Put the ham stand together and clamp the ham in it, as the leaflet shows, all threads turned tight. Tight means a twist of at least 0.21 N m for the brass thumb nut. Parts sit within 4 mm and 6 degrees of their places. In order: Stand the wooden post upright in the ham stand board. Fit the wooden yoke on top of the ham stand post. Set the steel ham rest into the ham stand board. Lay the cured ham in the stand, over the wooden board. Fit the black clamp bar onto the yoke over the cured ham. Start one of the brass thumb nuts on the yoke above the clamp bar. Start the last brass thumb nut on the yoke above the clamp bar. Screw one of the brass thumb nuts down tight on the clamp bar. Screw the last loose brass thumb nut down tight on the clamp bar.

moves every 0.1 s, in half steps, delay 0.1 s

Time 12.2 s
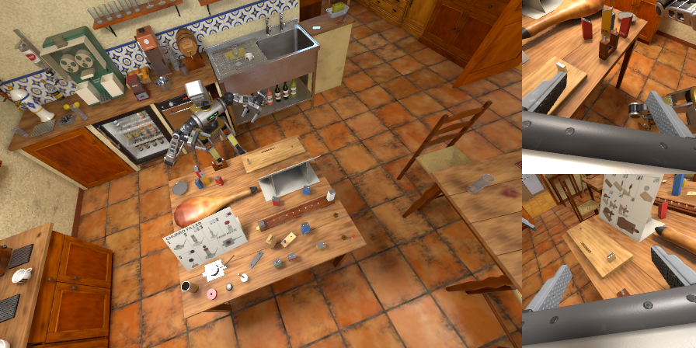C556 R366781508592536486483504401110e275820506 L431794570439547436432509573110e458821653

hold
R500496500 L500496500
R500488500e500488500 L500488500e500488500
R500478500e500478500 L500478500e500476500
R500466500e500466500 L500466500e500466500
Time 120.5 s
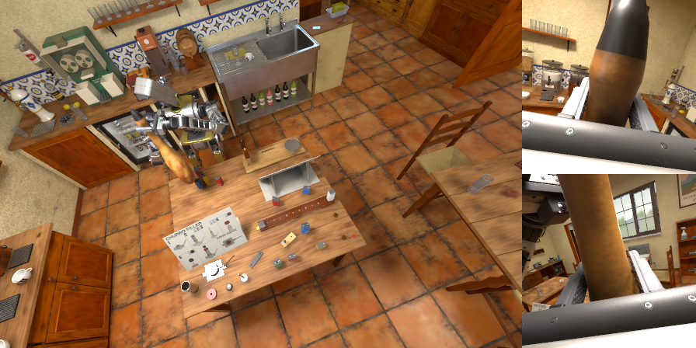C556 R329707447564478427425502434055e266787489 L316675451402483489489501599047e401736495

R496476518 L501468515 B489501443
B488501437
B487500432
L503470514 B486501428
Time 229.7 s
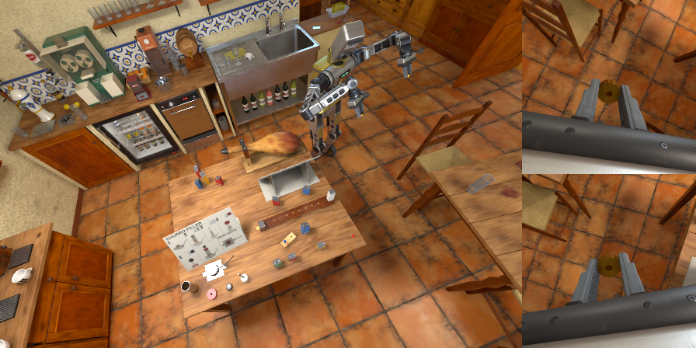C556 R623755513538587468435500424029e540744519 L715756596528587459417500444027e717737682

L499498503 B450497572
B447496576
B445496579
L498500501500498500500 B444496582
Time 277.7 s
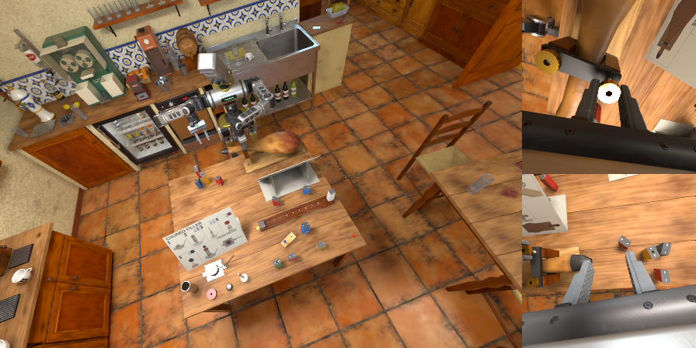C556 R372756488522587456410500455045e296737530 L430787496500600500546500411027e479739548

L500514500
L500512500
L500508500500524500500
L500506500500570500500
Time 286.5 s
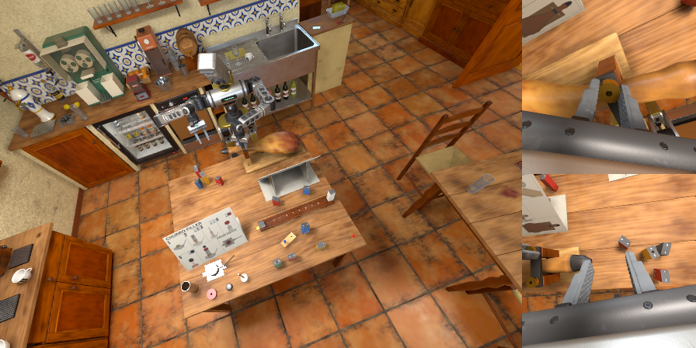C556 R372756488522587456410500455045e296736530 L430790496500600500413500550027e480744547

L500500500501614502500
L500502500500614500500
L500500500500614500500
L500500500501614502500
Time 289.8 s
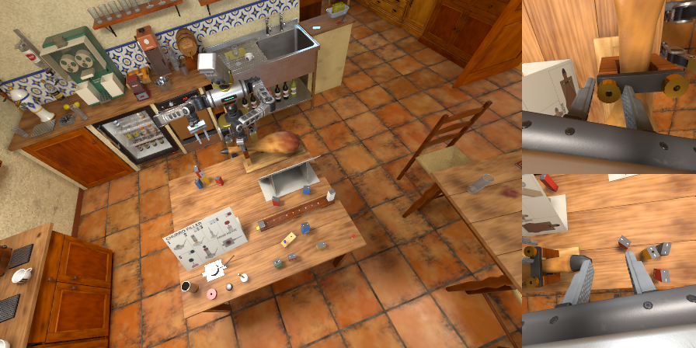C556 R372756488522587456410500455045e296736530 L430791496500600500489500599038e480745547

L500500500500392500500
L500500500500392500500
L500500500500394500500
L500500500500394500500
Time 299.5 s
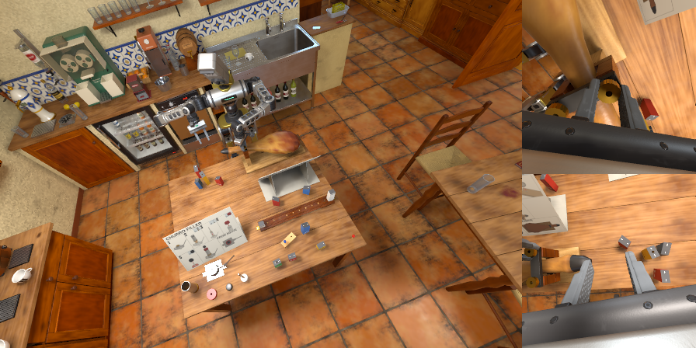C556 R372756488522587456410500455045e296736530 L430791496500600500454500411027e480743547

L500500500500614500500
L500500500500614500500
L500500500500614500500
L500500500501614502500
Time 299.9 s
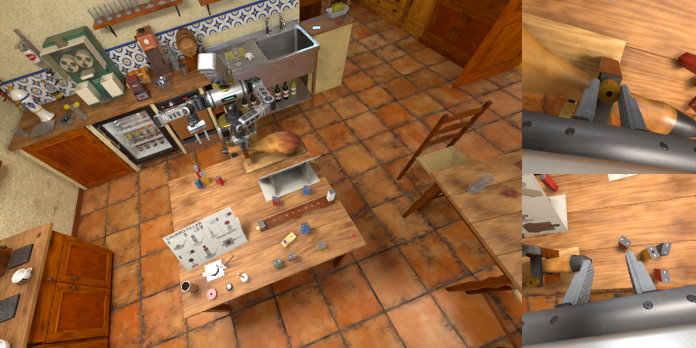C556 R372756488522587456410500455045e296736530 L430791496500600500403500474027e480744547

L500500500501614502500
L498500501498614501500
L498500501498614501500
L500500500501614502500
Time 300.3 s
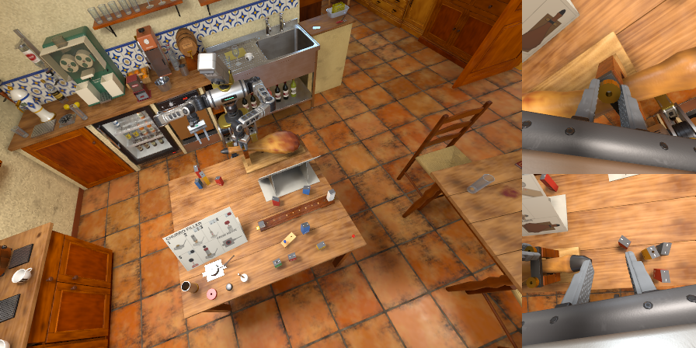C556 R372756488522587456410500455045e296736530 L430791496500600500422500563027e480744547

R500500500 L500500500501614502500
L498500501501614502500
L498500501501614502500
L498500501501614502500
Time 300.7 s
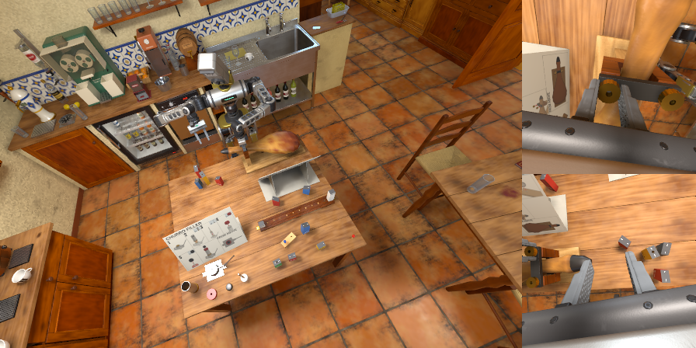C556 R372756488522587456410500455045e296736530 L430791496500600500494500600027e480745547

L500500500501616502500
L500500500501616502500
L500500500500614500500
L500500500500614500500
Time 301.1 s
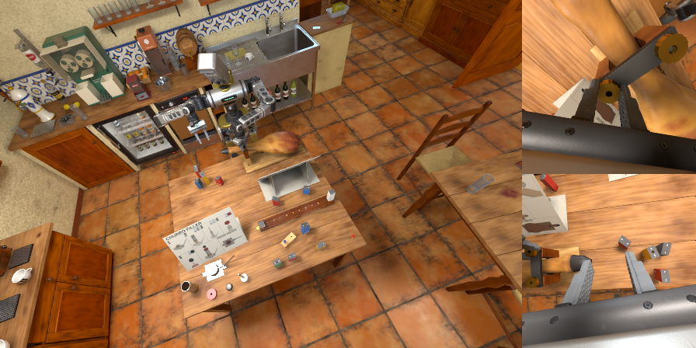C556 R372756488522587456410500455045e296736530 L430791496500600500571500571027e480745547

L500500500500614500500
L500500500500614500500
L500500500500614500500
L500500500500614500500
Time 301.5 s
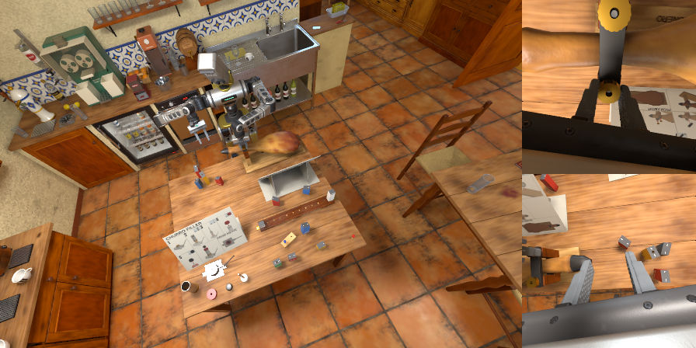C556 R372756488522587456410500455045e296736530 L430791496500600500600500495027e480746547

L500500500500606500500
L500500500500568500500
L500500500500526500500
hold
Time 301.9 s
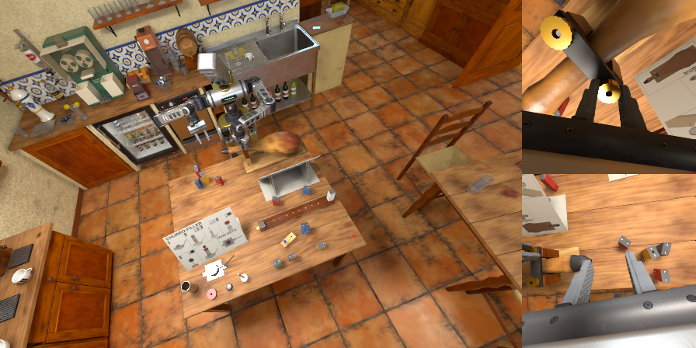C556 R372756488522587456410500455045e296736530 L430791496500600500585500447027e480746547

hold
L500500500500500500511
hold
hold
hold
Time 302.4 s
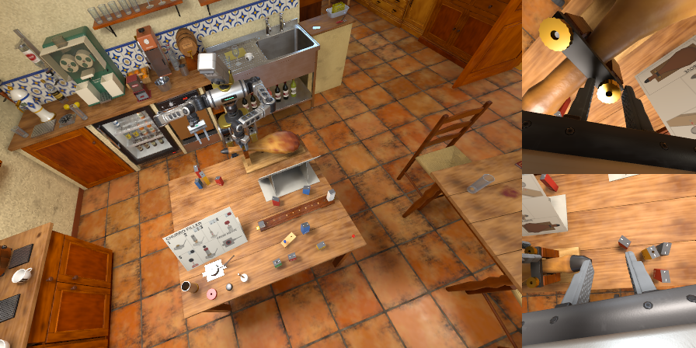C556 R372756488522587456410500455045e296736530 L430791496500600500584500446038e480746547

L500500500500492500500
L500500500500456500500
L500500500500418500500
L500500500500398500500
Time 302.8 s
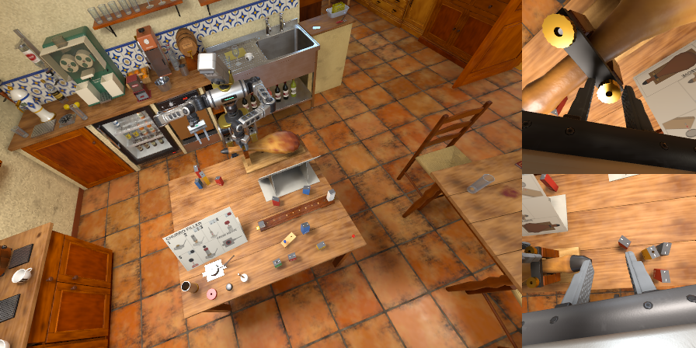C556 R372756488522587456410500455045e296736530 L430791496500600500594500466038e480746547

L500500500500392500500
L500500500500392500500
L500500500501394502500
L498500501501394502500
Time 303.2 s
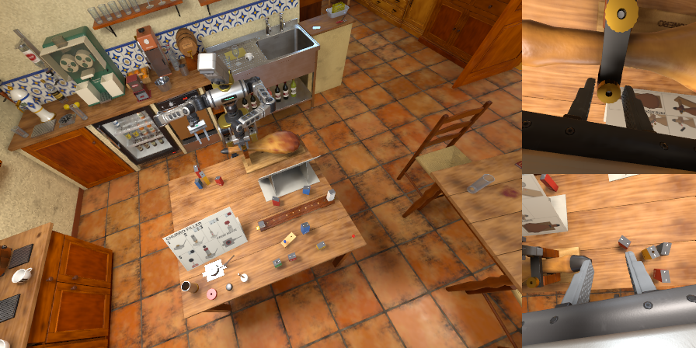C556 R372756488522587456410500455045e296736530 L430791496500600500591500542038e480746547

L500500500500392500500
L500500500500392500500
L500500500500394500500
L500500500502394499500
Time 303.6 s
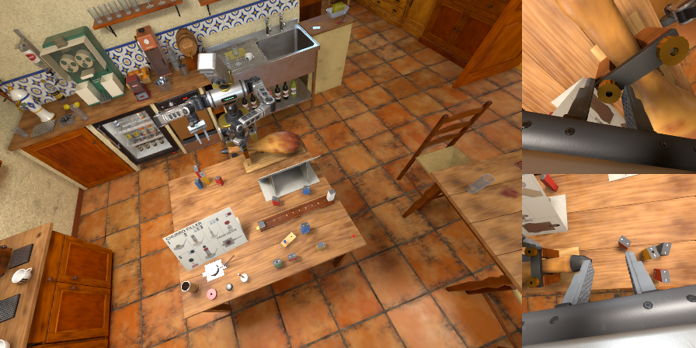C556 R372756488522587456410500455045e296736530 L430791496499600500535500594038e480745547

L500500500502392499500
L500500500500392500500
L500500500500394500500
L500500500500394500500
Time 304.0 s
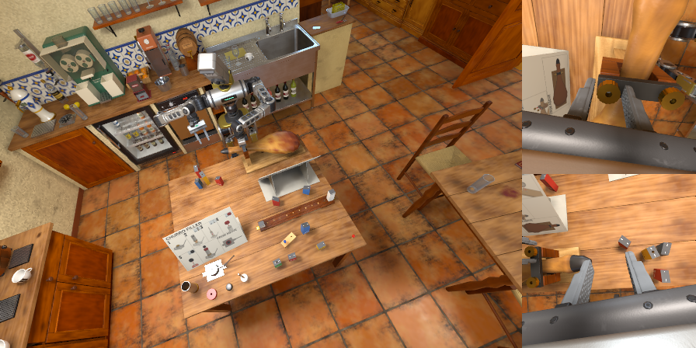C556 R372756488522587456410500455045e296736530 L430791496500600500458499591038e480745547

L500500500500394500500
L500500500500394500500
L500500500500392500500
L500500500500392500500
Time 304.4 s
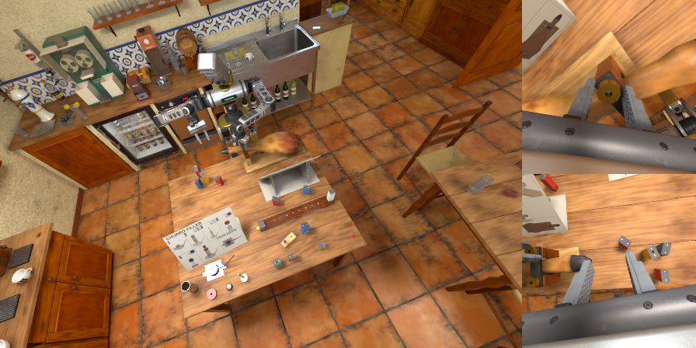C556 R372756488522587456410500455045e296736530 L430791496499600500410499544038e480745547

L500500500502394499500
L500500500502394499500
L500500500500392500500
L500500500500392500500
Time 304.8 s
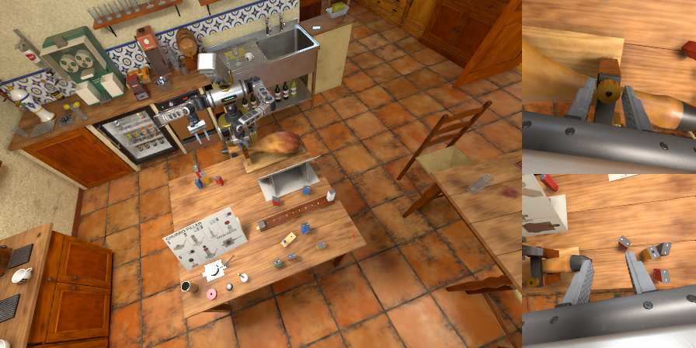C556 R372756488522587456410500455045e296736530 L430791496499600500409500458038e480744547

L500500500500394500500
L500500500502394499500
L500500500502394499500
L500500500500392500500
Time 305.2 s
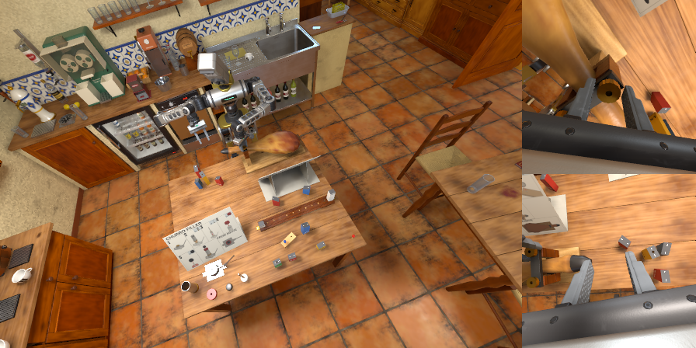C556 R372756488522587456410500455045e296736530 L430791496499600500465500406038e480743547

L500500500500400500500
L500500500500436500500
hold
L500500500
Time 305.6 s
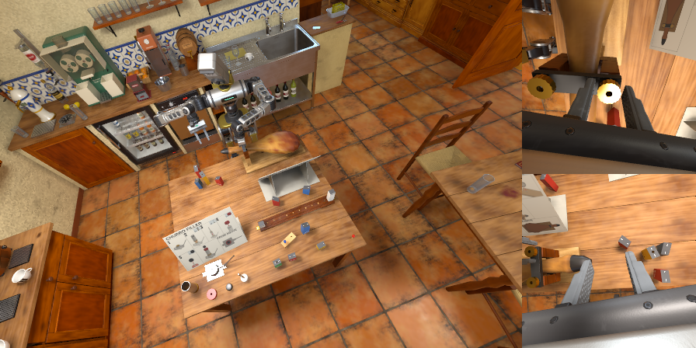C556 R372756488522587456410500455045e296736530 L430791496500600500522500402038e480742547

hold
L500500500500500500462
hold
hold
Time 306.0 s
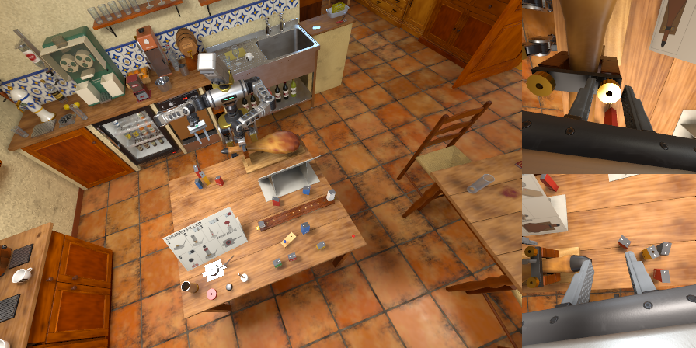C556 R372756488522587456410500455045e296736530 L430791496500600500522500402027e480742547

hold
L500500500500524500500
L500500500500564500500
L500500500500594500500
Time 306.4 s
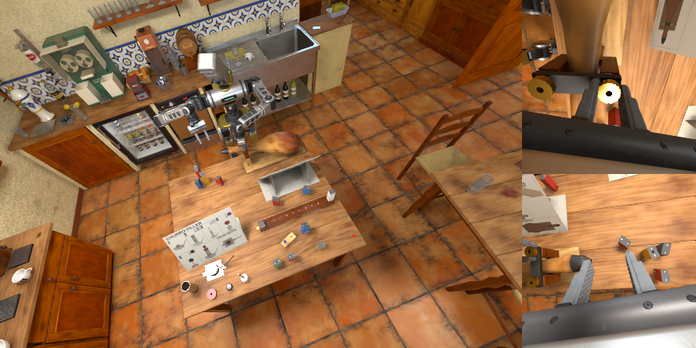C556 R372756488522587456410500455045e296736530 L430791496500600500501500400027e480743547

L500500500500604500500
L500500500500606500500
L500500500500606500500
L500500500500606500500
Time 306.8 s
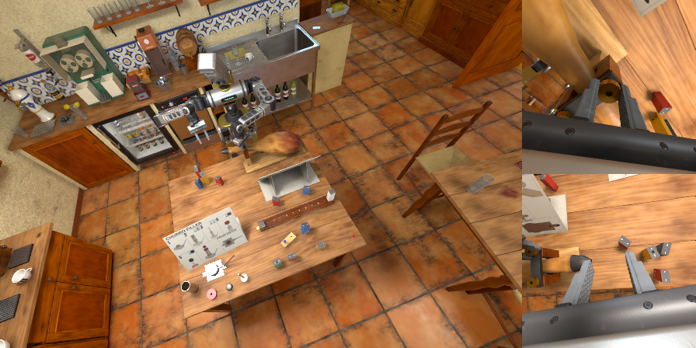C556 R372756488522587456410500455045e296736530 L430791496500600500431500427027e480743547

L500500500498606501500
L500500500498606501500
L500500500500606500500
L500500500500606500500
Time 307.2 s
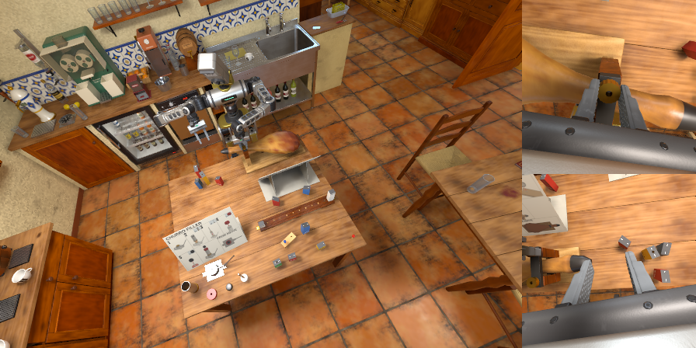C556 R372756488522587456410500455045e296736530 L430791496500600501400500496027e480744547

L500500500499606503500
L500500500499606503500
L497500499500606500500
L497500499500606500500
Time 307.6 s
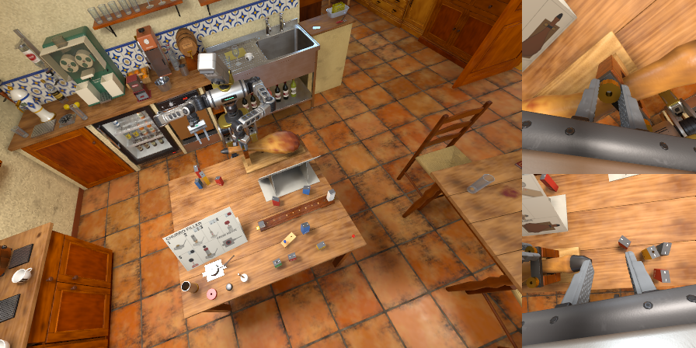C556 R372756488522587456410500455045e296736530 L430792496500600501426500568027e480745547

L498500501499606503500
L500500500499606503500
L498500501501606502500
L498500501501606502500
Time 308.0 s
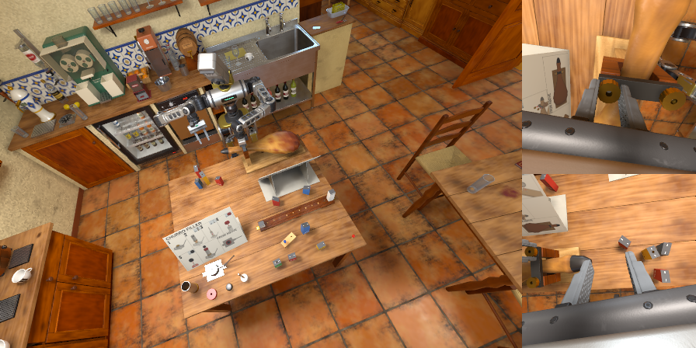C556 R372756488522587456410500455045e296736530 L430792496500600500495500600027e480745547

L498500501501606502500
L498500501501582502500
L498500501500540500500
L498500501500512500500
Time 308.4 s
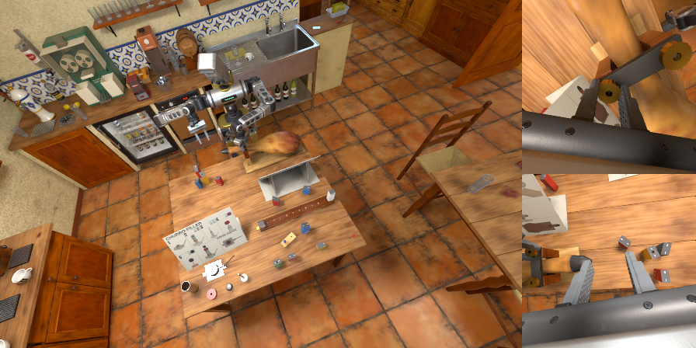C556 R372756488522587456410500455045e296736530 L430792496500600500548500588027e480745547

hold
hold
L500500500501532502500
L500500500501562502500
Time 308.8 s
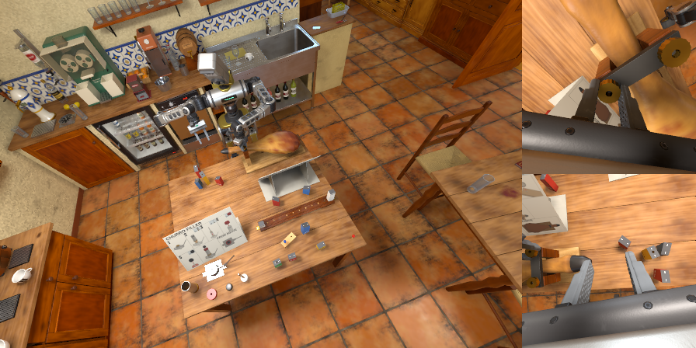C556 R372756488522587456410500455045e296736530 L430792496500600500556500583027e480745547

L500500500500576500500
L501500502500572500500
L501500502500548500500
hold
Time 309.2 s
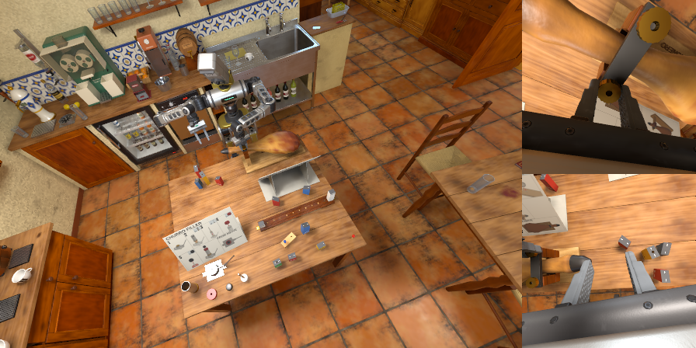C556 R372756488522587456410500455045e296736530 L429792496500600500586500551029e480746547

hold
hold
L501500502500504500517
hold
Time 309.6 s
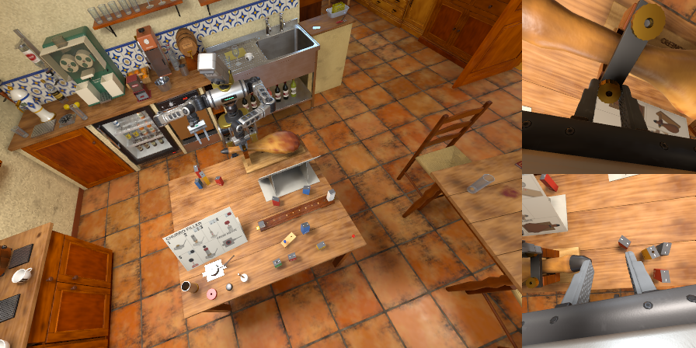C556 R372756488522587456410500455045e296736530 L430792496500600500587500549045e480746547

hold
hold
L502488499
L502466499
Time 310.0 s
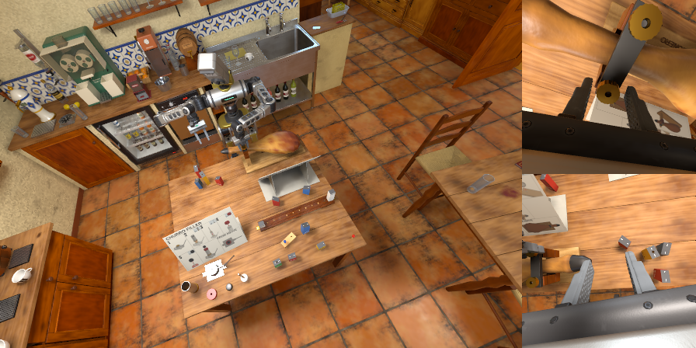C556 R372756488522587456410500455045e296736530 L430791496500600500588500548045e480746547

L501444497498494501500
L503428497494484500500
L515428499492466501500
L529438502486446503500
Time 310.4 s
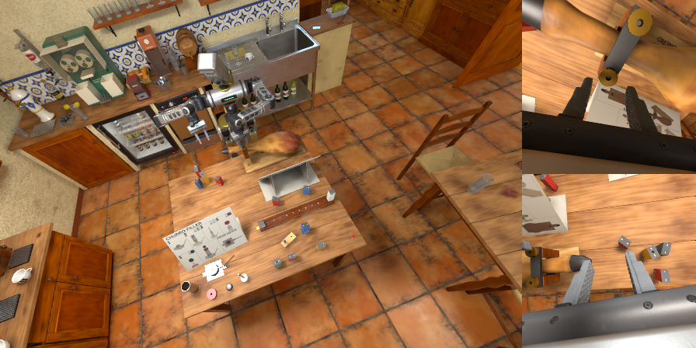C556 R372756488522587456410500455045e296736530 L430779495499600497583502555045e479740547

L543452507484432504500
L554456518483428506500
L566458529482428509500
L576462538483428511500
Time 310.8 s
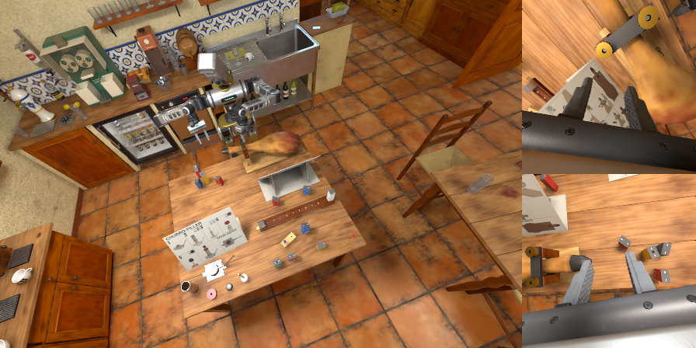C556 R372756488522587456410500455045e296736530 L442767499500599483541515590045e493734555

L583466544483428513500
L586470547484430514500
L587474551484432514500
L588476553484434514500
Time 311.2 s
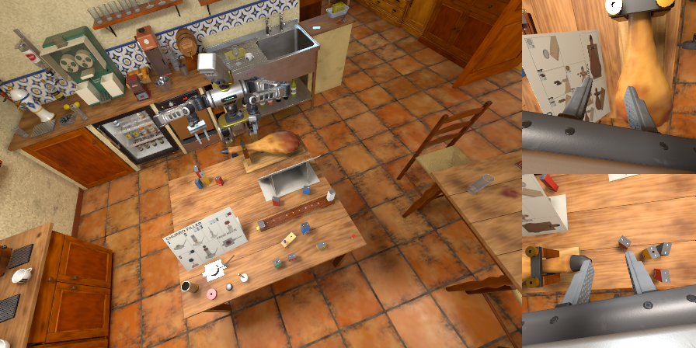C556 R372756488522587456410500455045e296737530 L458761507501596473496527596045e505733566

L588480553483434517500
L588484553480434520500
L583486552480436520500e550514601
L578490548480438520500
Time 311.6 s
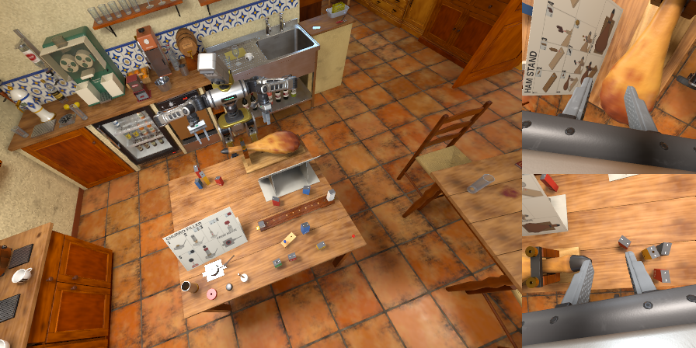C556 R372756488522587456410500455045e296737530 L477757519505592460448536578045e519736585

L563492538482446520500
L547496527485458516500
L529498515491474510500
hold
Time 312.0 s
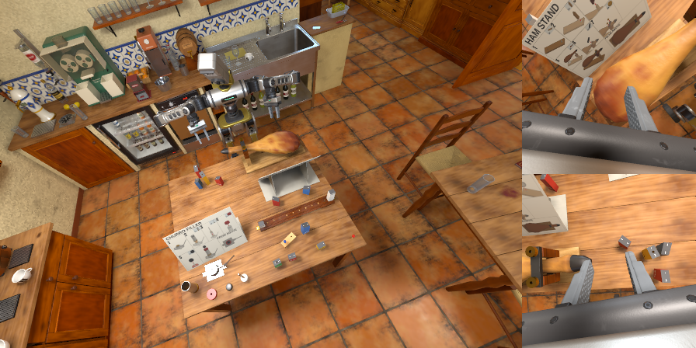C556 R372756488522587456410500455045e296737530 L490756526509587451420535548045e526740603

L503500501500498500500
L500500500500500500500
hold
hold
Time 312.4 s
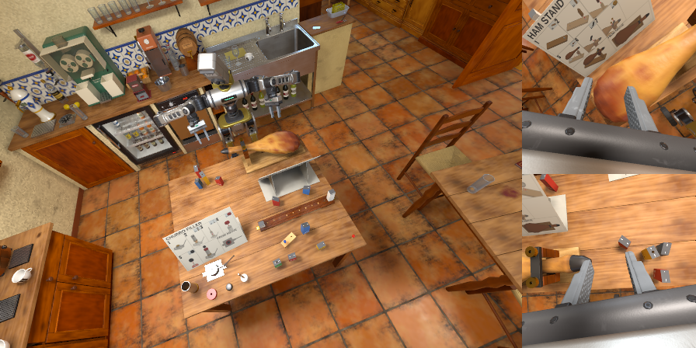C556 R372756488522587456410500456045e296736530 L490756526509587451419535547045e526740604

hold
hold
hold
hold
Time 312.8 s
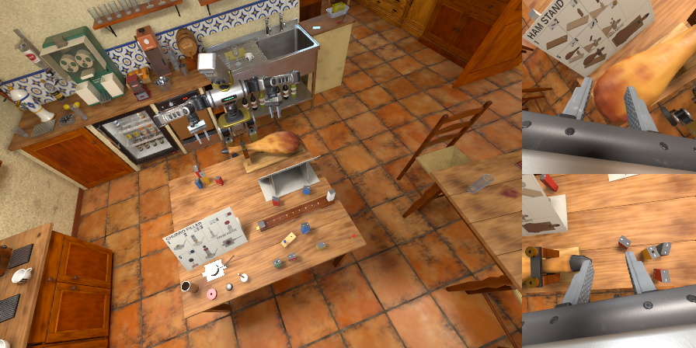C556 R372756488522587456410500455045e296736530 L490756526509587451419535547045e526740604

done
